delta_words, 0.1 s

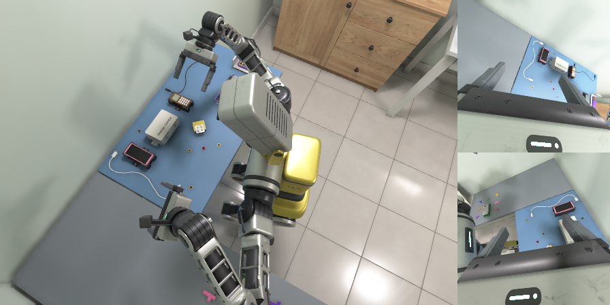R -134 784 596, -40 56 -73, -84 9 53, 110. L -196 750 152, -60 68 42, 35 -25 90, 110. Base. Camera 1151, 0 92 38, 100 0 0

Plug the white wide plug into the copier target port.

R right 0 L right 1 up 1 tipaway 0 B508500446
